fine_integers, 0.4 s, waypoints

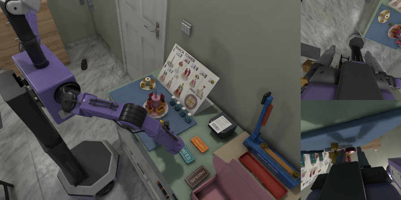R 387 -441 53, 21 83 -52, -97 24 0, 38. L 443 225 543, 0 0 -100, 0 -100 0, 94. Base. Camera -56 -882 1056, 43 48 -76, 74 -67 0
38669,-44085,5315,-13638,17449,7699,3846,44276,22520,54313,-31404,-12,-21,9400,0,0,0

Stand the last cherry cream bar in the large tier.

38373,-39276,11661,-19297,15703,8335,8,44296,22616,54291,-31417,-1,-26,9400,0,2,1
